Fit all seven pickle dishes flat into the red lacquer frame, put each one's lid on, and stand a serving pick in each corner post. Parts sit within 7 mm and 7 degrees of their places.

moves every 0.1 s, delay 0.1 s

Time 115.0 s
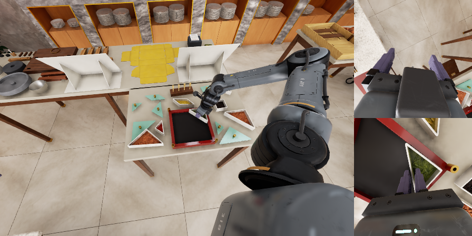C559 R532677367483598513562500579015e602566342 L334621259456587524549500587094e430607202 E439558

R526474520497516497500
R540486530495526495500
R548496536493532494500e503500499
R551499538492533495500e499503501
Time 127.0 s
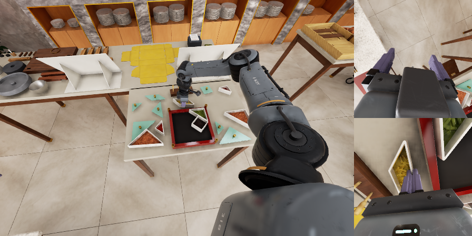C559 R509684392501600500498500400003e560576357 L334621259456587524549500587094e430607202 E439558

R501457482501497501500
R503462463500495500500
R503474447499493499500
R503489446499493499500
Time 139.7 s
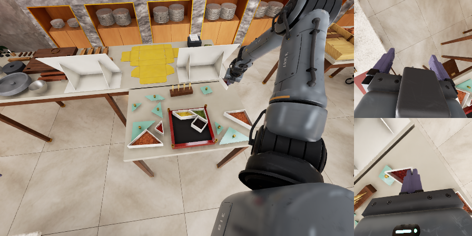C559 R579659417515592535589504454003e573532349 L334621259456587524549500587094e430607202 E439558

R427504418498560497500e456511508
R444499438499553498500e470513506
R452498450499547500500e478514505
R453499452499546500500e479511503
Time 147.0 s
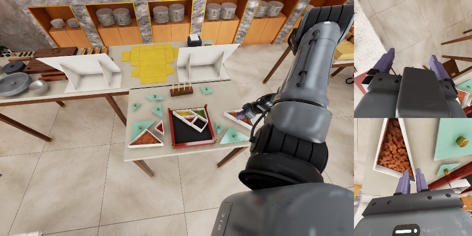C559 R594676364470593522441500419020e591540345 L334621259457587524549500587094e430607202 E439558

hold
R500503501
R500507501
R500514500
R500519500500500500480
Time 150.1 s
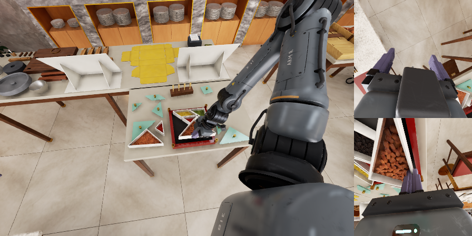C559 R518664324463593495511500401003e577533348 L334621259456587524549500587094e430607202 E439558

R499509500
R500505501501500500500
R500502501
hold
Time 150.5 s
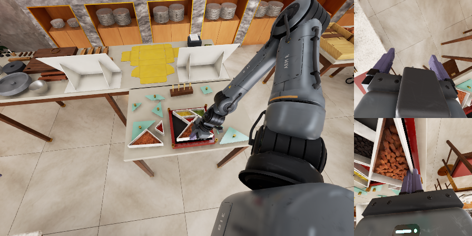C559 R517668324463593495512500401003e578539350 L334621259456587524549500587094e430607202 E439558

hold
hold
R500500500
R500501500
R500503500
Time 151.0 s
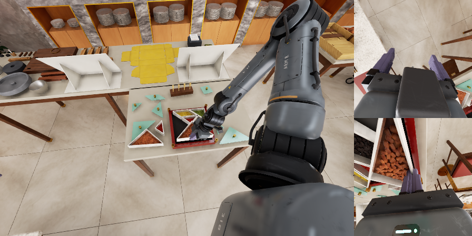C559 R517669324463593495512500401003e578540350 L334621259456587524549500587094e430607202 E439558

R500504500
R500504500
R500504500
R500504501
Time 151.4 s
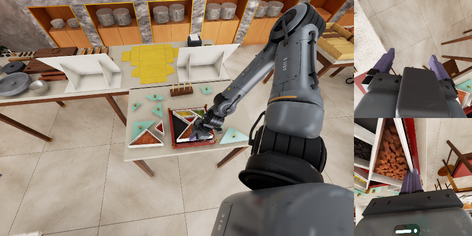C559 R517671323463593495512500401003e579543350 L334621259456587524549500587094e430607202 E439558

R500504501
R500505500
R500505500
R500504501
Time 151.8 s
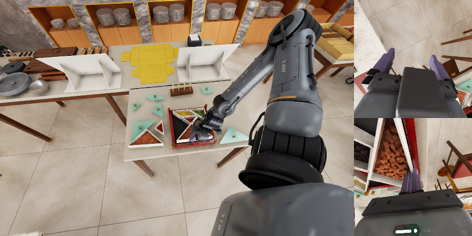C559 R517673323463593495512500401003e581546351 L334621259456587524549500587094e430607202 E439558

R500504501
R500504500
R500504500
R500504500
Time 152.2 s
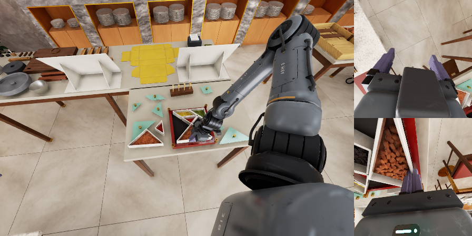C559 R517676323463593495512500401003e582550351 L334621259456587524549500587094e430607202 E439558

R500504501
R501505501
R501505500
R500503500
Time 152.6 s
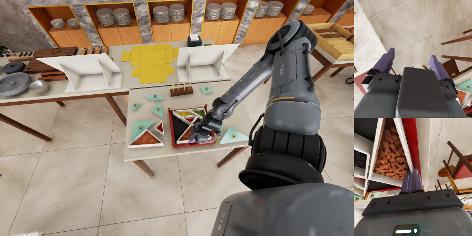C559 R517678324463593495512500401003e583553351 L334621259456587524549500587094e430607202 E439558

R500501501
hold
hold
hold
Re506504498
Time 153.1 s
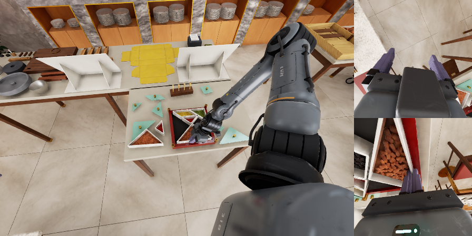C559 R517679324463593496512500401003e584554351 L334621259456587524549500587094e430607202 E439558

Re512507496
Re511508496
Re510507496
R499501500
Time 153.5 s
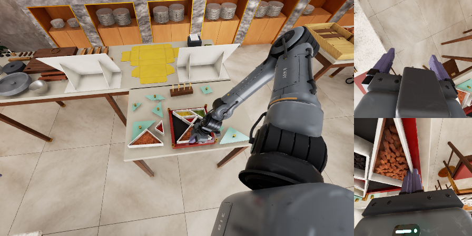C559 R517679324463593496512500401003e587556350 L334621259457587524549500587094e430607202 E439558

Re506505498
Re508507497
hold
Re505505498
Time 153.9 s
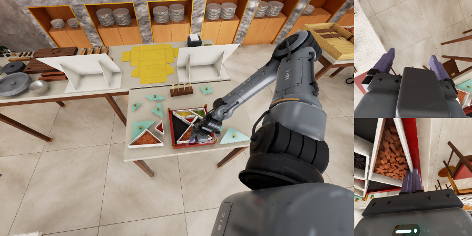C559 R517679324463593496512500401003e590558349 L334621259456587525549500587094e430607202 E439558

Re506507497
hold
Re505505498
hold
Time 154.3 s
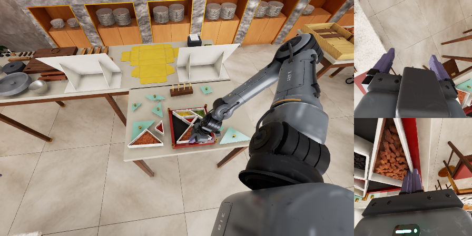C559 R517679324463593496512500401003e592560348 L334621259457587524549500587094e430607202 E439558

Re505506498
hold
hold
Re504505498 Le500499500
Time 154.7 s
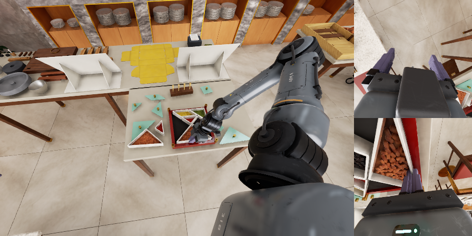C559 R517678324462593496512500401003e595561347 L334621259457587524549500587094e430607202 E439558

hold
Re504506498 Le500500499
hold
hold
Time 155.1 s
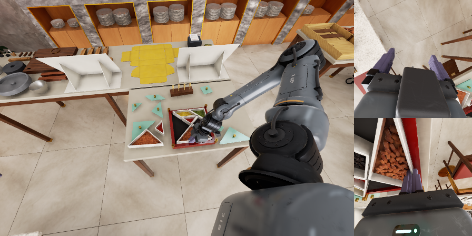C559 R517679324462593496512500401003e596563346 L334621259456587524549500587094e430607202 E439558

Re502504499 Le500500500
hold
hold
hold
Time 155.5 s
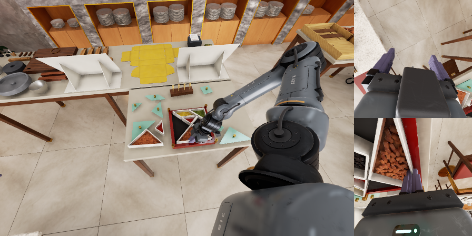C559 R517679324462592496512500401003e598564345 L334621259456587524549500587094e430607202 E439558

R500499500
hold
R500499500501500500500
hold
hold
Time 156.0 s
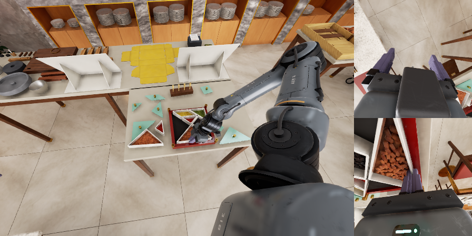C559 R517679324462593496512501401003e598564345 L334621259456587524549500587094e430607202 E439558

R499500500499500500511
hold
hold
hold
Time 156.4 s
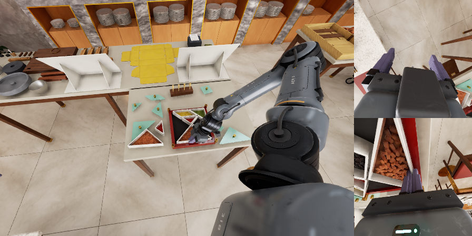C559 R517679324462592495512500401003e598564345 L334621259456587524549500587094e430607202 E439558

hold
hold
R501497500
R501491500500499499500
R501487500
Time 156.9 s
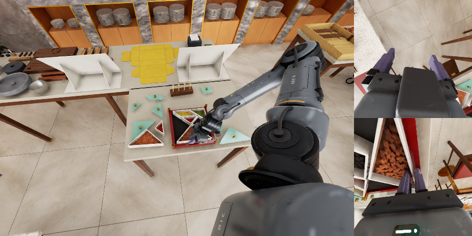C559 R517678324462592495512500401014e598564345 L334621259456587524549500587094e430607202 E439558

R500486500
R497490501500497499505
R492496504501491498500
R481500509502479496500
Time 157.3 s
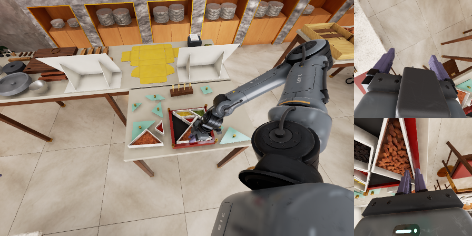C559 R517673324464593494514500401014e600562344 L334621259457587524549500587094e430607202 E439558

R469501516503465492500
R460501522505456490500
R456500525507452490500
R455500525509450492500e427524517
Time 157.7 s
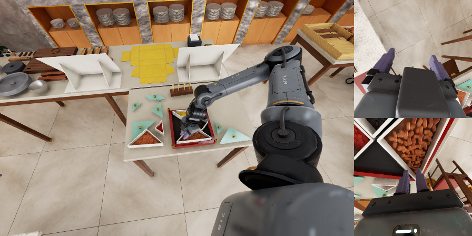C559 R505673330478596485558501419019e584571351 L334621259456587524549500587094e430607202 E439558

R454500526510450493500e427515511
R455500528511452495500
R458501526512454498500
R467501520510464499500
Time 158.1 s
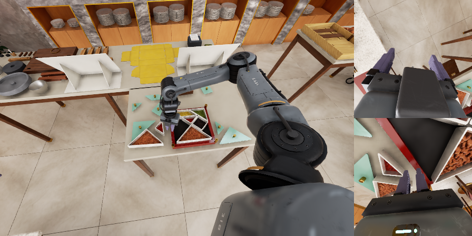C559 R482673344499600493599500488019e549579356 L334620259456587524549500587094e430607202 E439558

R481501512506478500500
R491502506503490500500
R497503503501497500500
R499506501
